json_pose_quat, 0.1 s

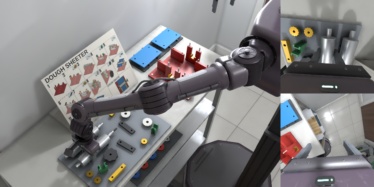R 446 -375 217, 0 0 -100, -33 -94 1, 110. L 454 619 33, 0 0 -100, 100 0 0, 43. Base. Camera -117 969 1206, 41 -48 -77, -77 -64 0
{"right": {"position": [0.446, -0.375, 0.217], "rotation": [0.003, 0.986, -0.167, -0.002], "gripper": 0.110}, "left": {"position": [0.454, 0.619, 0.033], "rotation": [0.001, -0.707, -0.707, 0.000], "gripper": 0.043}, "base": [0.000, 0.000, 0.000]}

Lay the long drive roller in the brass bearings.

{"right": {"position": [0.446, -0.374, 0.218]}, "left": {"position": [0.454, 0.617, 0.049], "gripper": 0.033}}
